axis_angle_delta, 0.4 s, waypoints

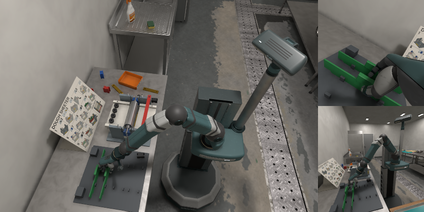R 301 -590 78, 29 -3 -96, -1 -100 3, 16, tips 15 25 125, 15 69 126, 6 43 73. Base. Camera 686 -249 1305, -59 -7 -80, -14 99 2

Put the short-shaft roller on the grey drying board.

position: 0.4 1.2 8.0; rotation: 0.49 -0.87 -0.06 0.9; gripper: 2.5; thumb: 0.0 -1.1 0.0; index: 0.0 1.1 0.0; middle: 0.0 0.0 0.1
base: 0.0 0.0 0.0
